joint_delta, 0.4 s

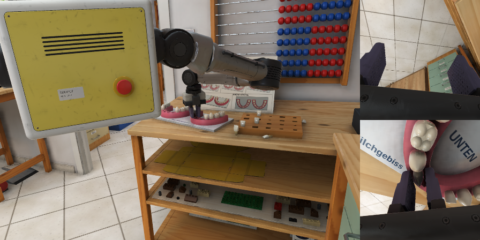R joints 3 72 -16 121 67 -88 -137, 361 -431 835, 0 -1 -100, -16 -99 1, 19. L joints 108 20 -86 102 109 -96 84, 448 15 1140, 0 0 -100, 0 -100 0, 94. Torso joints 296. Base. Camera -673 18 1196, 89 -32 -32, -36 -93 -6

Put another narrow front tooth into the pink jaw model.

R503511508508514495504503 L500500500499500500500500
